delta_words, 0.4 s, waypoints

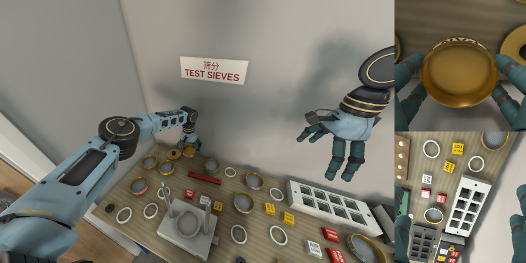R 337 270 246, 0 100 -1, 9 1 100, 112, tips 19 -66 131, 19 66 131, -19 66 131, -19 -66 131. L -42 522 514, 0 100 1, -94 0 35, 68, tips 19 41 131, 19 -43 132, -19 -43 132, -19 41 132. Base. Camera 602, 0 61 79, 100 0 0

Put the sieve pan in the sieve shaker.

R right 0t500500500i500500500m500500500r500500500 L up 89 near 59 ccw 12 close 14t500489499i500517499m500517499r500485499 B500500500
